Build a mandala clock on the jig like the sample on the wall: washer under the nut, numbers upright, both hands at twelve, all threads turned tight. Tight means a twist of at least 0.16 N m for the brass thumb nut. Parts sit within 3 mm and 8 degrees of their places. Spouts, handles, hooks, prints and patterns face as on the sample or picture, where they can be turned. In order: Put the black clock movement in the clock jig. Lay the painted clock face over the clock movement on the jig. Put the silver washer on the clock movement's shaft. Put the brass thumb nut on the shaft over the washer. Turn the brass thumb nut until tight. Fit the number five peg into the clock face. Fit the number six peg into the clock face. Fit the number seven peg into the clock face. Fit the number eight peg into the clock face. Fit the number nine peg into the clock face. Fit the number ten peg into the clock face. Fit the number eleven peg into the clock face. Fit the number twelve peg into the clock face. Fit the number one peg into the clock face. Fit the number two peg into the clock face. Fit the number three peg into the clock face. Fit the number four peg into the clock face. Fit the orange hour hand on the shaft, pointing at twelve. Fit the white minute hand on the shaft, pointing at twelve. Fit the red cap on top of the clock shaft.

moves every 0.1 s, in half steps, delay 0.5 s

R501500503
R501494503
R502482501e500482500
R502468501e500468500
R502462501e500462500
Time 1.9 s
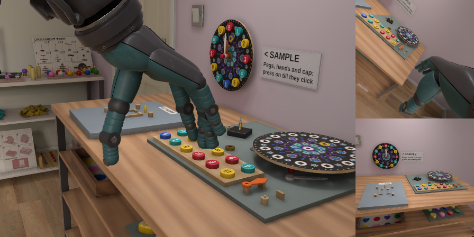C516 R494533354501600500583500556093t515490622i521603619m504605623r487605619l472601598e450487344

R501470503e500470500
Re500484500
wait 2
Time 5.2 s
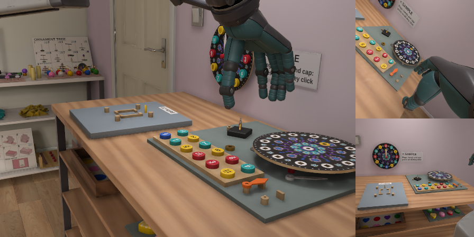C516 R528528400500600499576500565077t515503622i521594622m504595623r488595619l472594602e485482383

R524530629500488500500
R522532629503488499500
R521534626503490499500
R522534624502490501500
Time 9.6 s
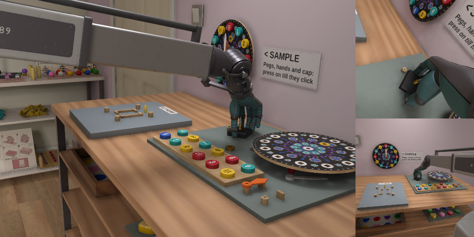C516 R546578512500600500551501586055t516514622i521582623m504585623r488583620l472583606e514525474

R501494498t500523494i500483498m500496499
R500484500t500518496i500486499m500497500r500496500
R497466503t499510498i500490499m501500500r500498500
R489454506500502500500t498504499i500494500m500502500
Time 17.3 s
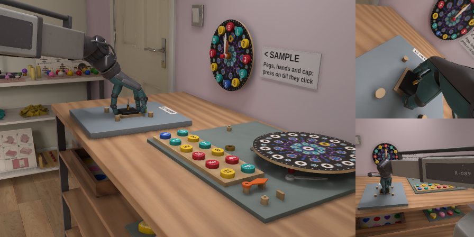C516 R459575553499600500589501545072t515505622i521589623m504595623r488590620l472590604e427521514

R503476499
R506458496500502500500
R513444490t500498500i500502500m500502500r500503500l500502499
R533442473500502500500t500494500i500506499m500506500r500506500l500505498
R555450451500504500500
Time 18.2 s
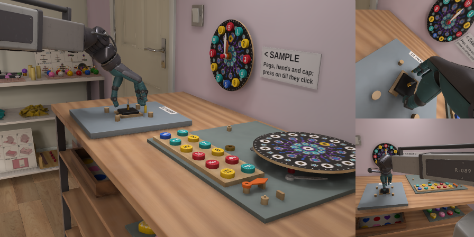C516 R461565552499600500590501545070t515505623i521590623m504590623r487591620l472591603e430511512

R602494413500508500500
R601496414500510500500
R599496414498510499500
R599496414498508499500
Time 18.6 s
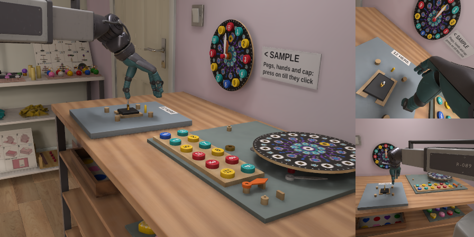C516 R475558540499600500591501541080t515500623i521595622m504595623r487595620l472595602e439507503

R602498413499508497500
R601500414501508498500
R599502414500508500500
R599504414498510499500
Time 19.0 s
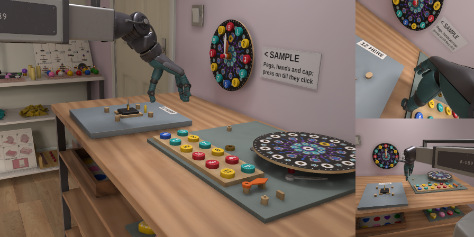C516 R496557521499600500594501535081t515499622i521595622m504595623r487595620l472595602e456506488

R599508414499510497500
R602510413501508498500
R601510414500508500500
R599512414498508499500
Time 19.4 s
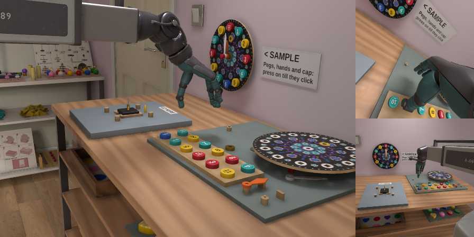C516 R517556503499600500596501529081t515499622i521595622m504595623r487595620l472595602e473505475

R596516415498508499500
R592518421499508497500
R574518438499508497500
R551520456
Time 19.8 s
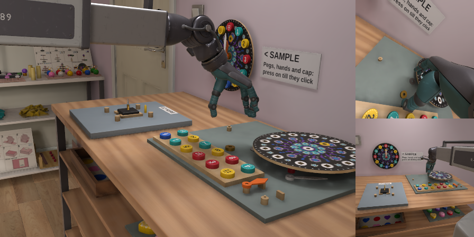C516 R539558484499600501597501523081t515499622i521595622m504595623r487595620l472595602e491506461

R527518477500502500500
R509512493
hold
R500502500
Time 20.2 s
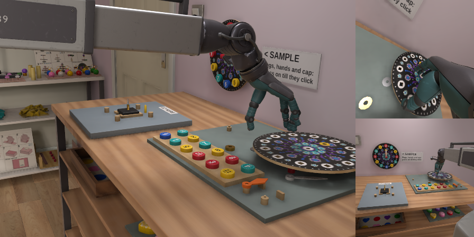C516 R559561466499600500598501518081t515499622i521595622m504595623r487595620l472595602e510509448

hold
hold
hold
hold
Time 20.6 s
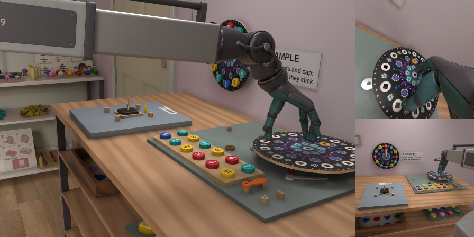C516 R566564460499600500599501516081t515499622i521595622m504595623r487595620l472595602e516512444

hold
hold
hold
R499500502
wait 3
R500508500
R499514502
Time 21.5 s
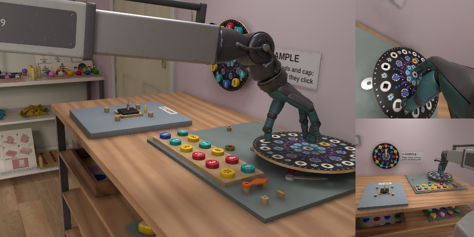C516 R566565460499600500599501515081t515499622i521595622m504595623r487595620l472595602e516513444

R498522504
R498524504
R499522502
R500514500500502500500
R502510505500514500500
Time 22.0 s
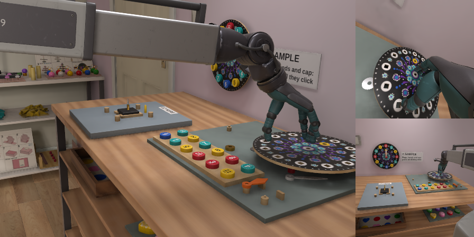C516 R566565460499600500599501515081t515499622i521595622m504595623r487595620l472595602e516513444

R503508514500530500500t500501499
R506508522499548502500
R510508528499562502500i499500500
R514508530499568502500m499499500
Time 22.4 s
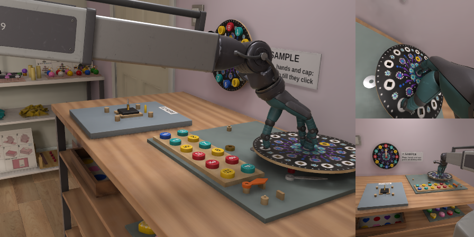C516 R565569461500600500599500515081t515499622i521595622m504595623r487595620l472595602e515517444

R517508527499568502500t503500500
R515508521499556502500
R513508516499542502500t504500501
R508508508499524502500
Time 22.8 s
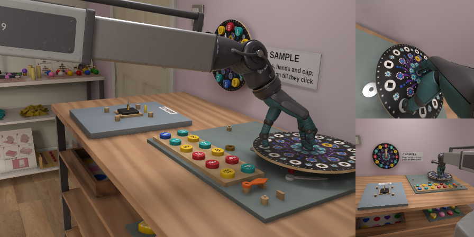C516 R566570464500600500599500490081t513500621i521595622m504596623r487595620l472595602e516517455

Rt504500501
hold
hold
R502498501
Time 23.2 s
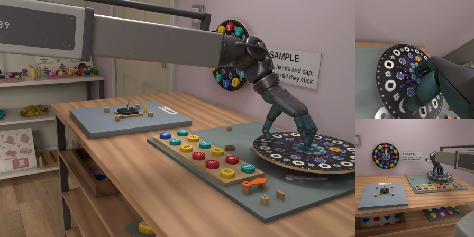C516 R569570468500600500588500452081t513500621i521595622m504596623r487595620l472595602e520517467

R502486501502502501500i501500500
R500472494503508503500m501499501
R501460483507514509500t499501499i500498500m501498500l500499501
R501462466515526517500t498505500i500495501m500495500r500497499l500496502
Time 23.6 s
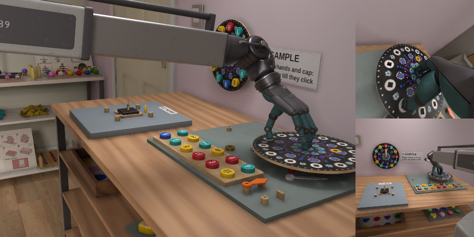C516 R569570469500600500583500444081t514500622i521595622m504596623r487595620l472595602e523517470

R501476451521538522500t498508500i500492502m500492500r500493499l500493503
R501484440525544523500t499510500i500490501m500490500r500490500l500491503
R500492437527546524500t499510500i500489501m500489500r500489500l500491503
R500494437530546521500t499508500i500489500m500488500r500489500l500490503
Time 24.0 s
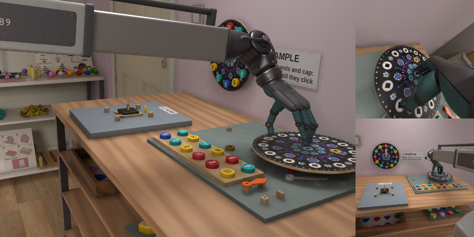C516 R569566469498600502580503440080t517500622i521595622m504595623r487595620l472595602e523515470

R498496436533546520500t500506500i500490500m500488500r500489500l500492502
R497498434534548517500t500505500i500492500m500488500r500489500l500491502
R496500433536550513500t500506500i500493500m500494500r500489500l500491501
R494502432537550509500t500507500i500493500m500495500r500495500l500495501
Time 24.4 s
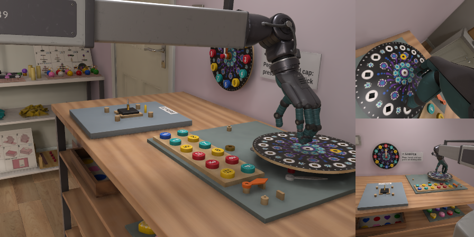C516 R569561459486597520559524423062t516509622i521585623m504585623r487587619l472587605e532506460

R494506432538548507500t500508500m500497500r500496500l500495500
R493508434538546503500t500508500
R493508439537546500500t500505500
R493512445534544497500t500502499i500498499
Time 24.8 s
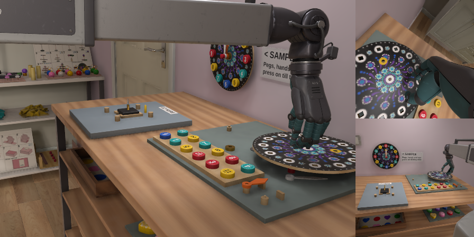C516 R568560446486586549526551418041t515517622i521573623m504571623r487573619l472576607e540503440

R493516454528538495500t500502500i500499500
R494520467519524497500
R499520482510512498500i500501500
R500516496
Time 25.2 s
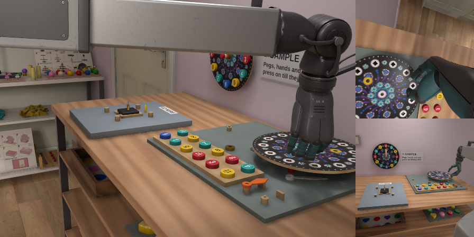C516 R567560433505568573496573432027t515525622i521568623m504567623r487568619l472570608e538505416

R500512500500502500500
hold
hold
hold
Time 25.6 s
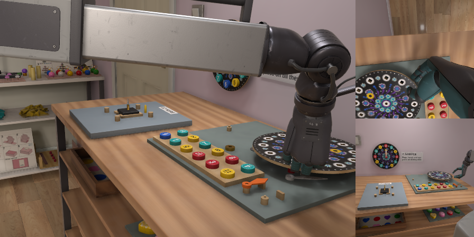C516 R567563424524554581484584449024t515528622i521567623m504567623r487568619l472569608e531511399

hold
hold
hold
hold
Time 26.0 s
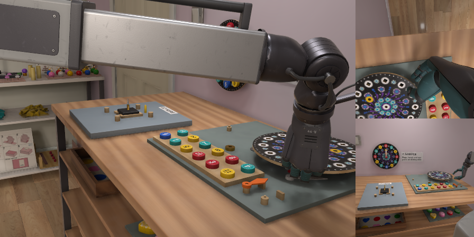C516 R567565424526553581484585450024t515528622i521567623m504567623r487568619l472569608e530513398

R501506503
R501514503
R502524505
R503530508
R505528513503500499500
R507522520
R509512525503500499500
R508506527503500499500
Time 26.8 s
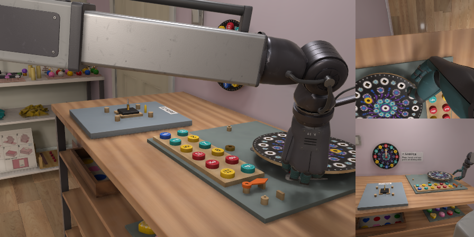C516 R567567424526553581484585449024t515528622i521567623m504567623r487568619l472569608e530514398

R506504522503500499500
R505502515503500499500t500503500m500498500r500498500l500498500
R504500506505500498500t500506500i500496500m500494500r500495500l500494500
R502498501508500497500r500495500
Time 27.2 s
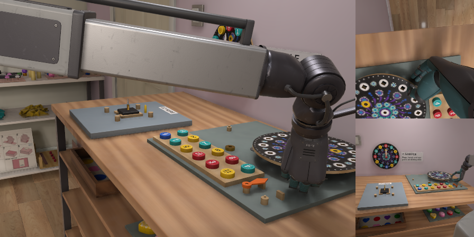C516 R568573428526552582484586451024t515528622i521567623m504567623r487568619l472569608e531520401

R500494500512500496500t500505500i500496500m500494500r500495500l500495500
R500492500517500496500t500505500i500496500m500494500r500495500l500496500
R501494498515500495500i500501500m500494500r500495500l500496500
R500496500510500496500t499505500i500501500m500494500r500495500l500496500
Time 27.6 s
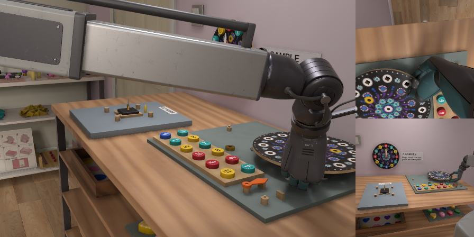C516 R569573431526550583485587453023t515529622i521567623m504566623r487567619l472568608e532521403

Rt499505499m500499499r500495500l500495500
R500498500t500508497i500495499m500497498r500495500
Rt503524488i499485497m500492496r501496498
Rt506536477i499477493m501486494r501492497
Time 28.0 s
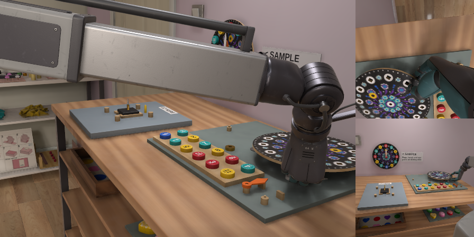C516 R570571431528541587487591461010t516536622i521562623m504559623r487560620l472562608e531522400

Rt507539473i499478492m501485492r502491496
Rt507540473i499479491m501483492r501492497l500499500
Ri499480492l500497499
R500500500504500500500
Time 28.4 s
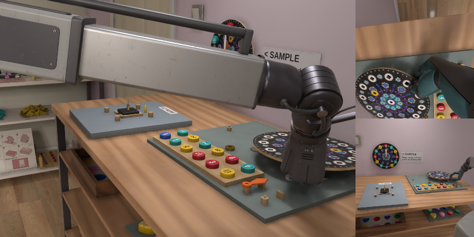C516 R569571431528538588489593464006t515539622i521561622m504557623r487557620l472557607e530523398

R502498501512500498500
R502496501521500496500
R500494500529500493500
R500492500535502489500
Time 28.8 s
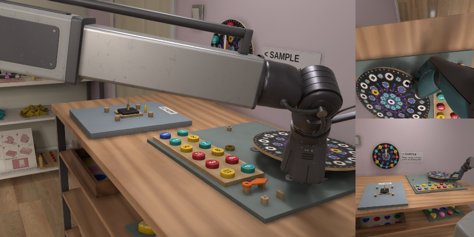C516 R569571431529537588489593465001t515540621i519557622m505555623r487556620l472556607e530523398

R500490500536502487500
R502486501535500484500
R501484503533500483500t504539472r500499500
R501480503534502482500r500499500
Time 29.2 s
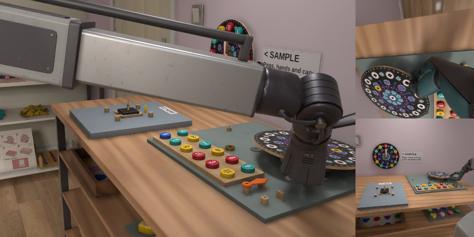C516 R569570432529525592492597476000t516540622i520556621m507555623r487555619l472553606e529525394

R500478504533502479500
R500472504530502476500m498487493r500498499
R501470503525504476500
R502474501519504482500
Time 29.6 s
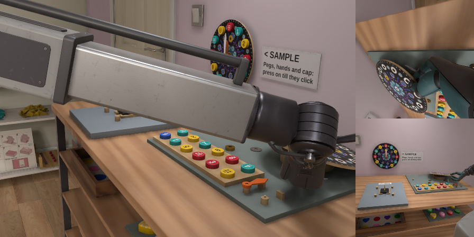C516 R570566432531498595502600501000t518541622i520556621m507553623r488550617l472553606e526533387

R502482501512502488500t502541471
R500490500
hold
R502498501503500499500
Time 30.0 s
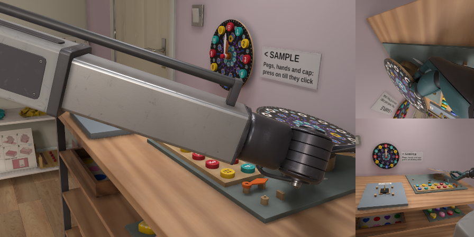C516 R570560432530473592518596522000t519540622i520556621m508552622r488549617l472553606e523540384

R501500503
hold
hold
Rt501541471i500483493m497487493
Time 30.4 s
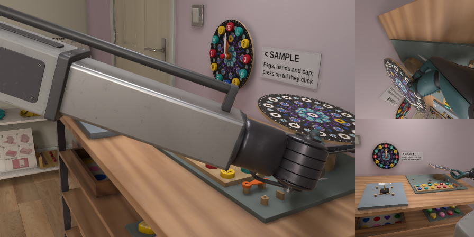C516 R570557432529465589525593528000t520540622i520555621m508552622r488548617l472553606e521542383

hold
hold
R488496514500498500500t501541471m500489495
R471492529500494500500
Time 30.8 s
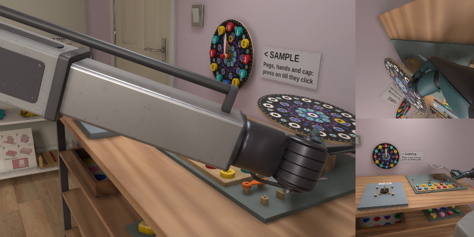C516 R570557432528464589526592529000t519540622i520555621m508552622r488548617l472553606e521543383

R445486553499490497500
R426482573495486496500
R413482583493482495500
R410484586495480496500
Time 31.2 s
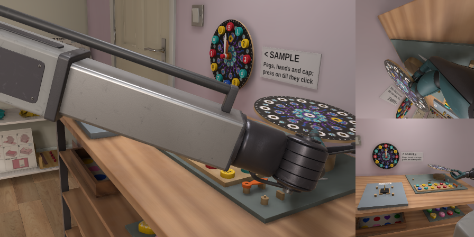C516 R569557432528465589526592529000t518540622i521556621m504552622r488548617l472553606e521543383

R410486586495482496500
R410488586495482496500
R410490586495480496500
R411492588495480496500
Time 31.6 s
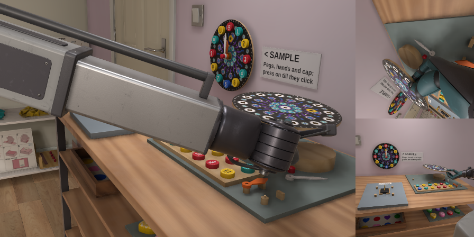C516 R556554445521467592525593528000t518540622i521556621m506553623r488549617l472553606e513539391

R412494587495482496500
R410498586495482496500
R410500586495482496500
R412502587495482496500
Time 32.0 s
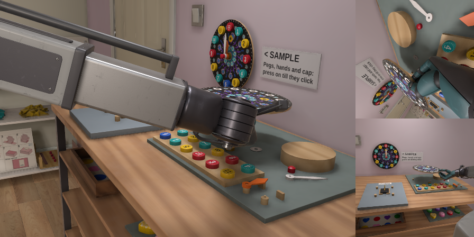C516 R536551463507471595524593527000t518540622i521556621m506553623r488549617l472553606e500535405

R412506587496482494500
R409508588496480494500t500541471i499483494m499488494
R412510587496480494500
R412512587496482494500
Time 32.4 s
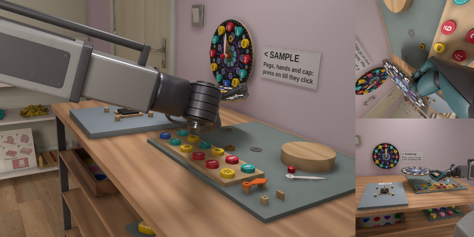C516 R516551482494475597524594526000t518540622i521556621m506553623r488549617l472553606e487532419

R412514587496482494500i500482493m502491496
R413516583495482496500
R425520575497484497500
R441522558499488497500t501541471i499485494m501489494
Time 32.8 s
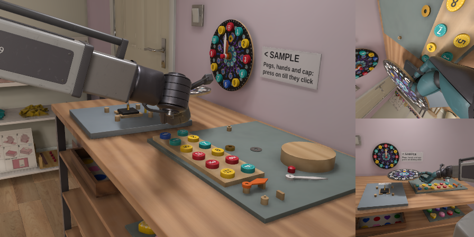C516 R496552501480479596524594525000t517540622i520556621m504553623r488549617l472553606e475530434

R466518535499492497500
R488510514
R498504504m499487493r501497499
R503502499
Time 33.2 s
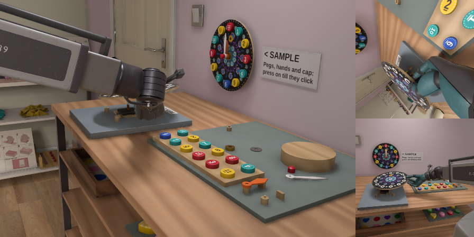C516 R477555519467484593525594525000t517540622i521555621m505553623r488550617l472553606e464531449

hold
hold
Ri499486495m497486493
hold
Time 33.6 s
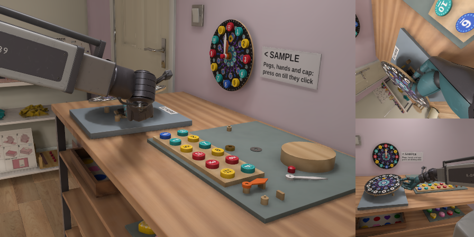C516 R470558525463486592525593525000t517540622i521556621m507553622r488550617l472553606e459533457

hold
Rt500541471m500490496r501497498
hold
hold
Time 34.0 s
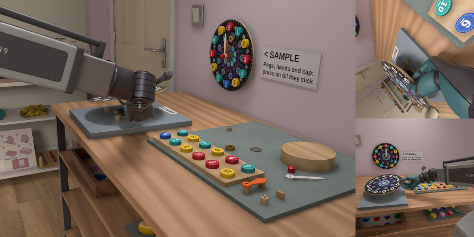C516 R470559525463486592525593525000t517540622i521555621m508553622r488549617l472553606e459533457

R502500501501500503500
R502500501502502505500
R501502498501502509500
R501502498499504513500
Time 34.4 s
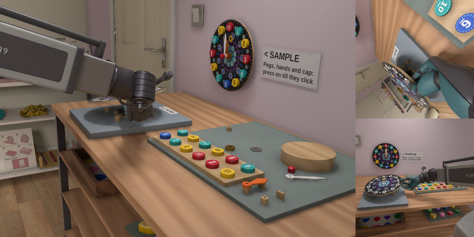C516 R470559525463486592525593525000t517540622i522555621m504553623r489549617l472553606e459533457

R501502498500504515500
R501502498500504515500
R503502499500504511500
R503502499500502506500
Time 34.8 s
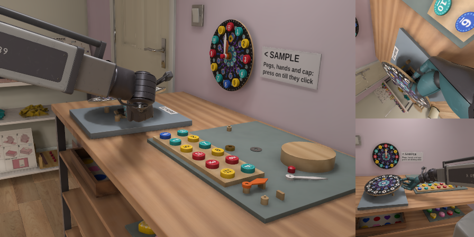C516 R470559525464485592524594525000t517540622i522555621m505553623r489549617l472553606e460534457

R500500500
hold
R503498499502500501500
hold
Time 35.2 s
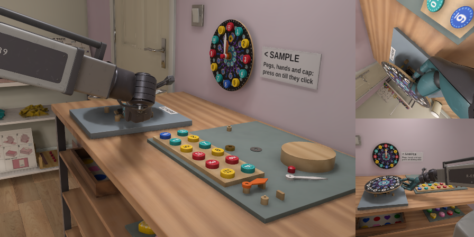C516 R470559525468483593515596523000t517540622i522555621m505553623r489550617l472553606e460534457

hold
hold
hold
R502502501
